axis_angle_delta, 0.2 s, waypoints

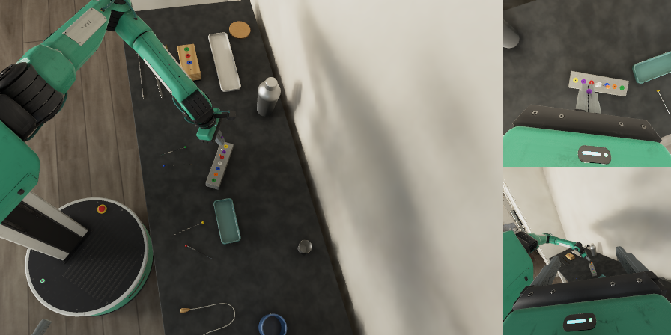R 513 -70 1465, -10 99 -7, 99 10 -1, 110. L 387 571 996, 37 10 -92, 26 -96 0, 0. Camera 682 85 2152, -12 37 -92, 85 52 10

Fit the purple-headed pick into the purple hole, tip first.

right position: 0.0 0.0 0.0; rotation: 0.65 -0.76 0.01 0.1
left position: 0.5 0.8 -1.3; rotation: 0.97 -0.18 0.14 0.2; gripper: 0.0
